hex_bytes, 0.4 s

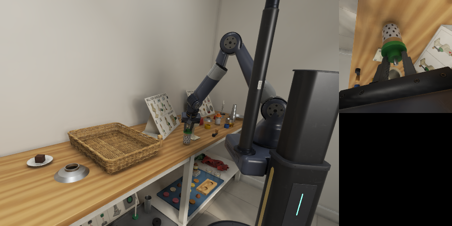R 146 364 1098, -3 88 48, -100 0 -6, 29. Base. Camera 1252, 2 24 97, 100 -8 0

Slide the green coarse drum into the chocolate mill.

7957E27247C782581FFFF800800800
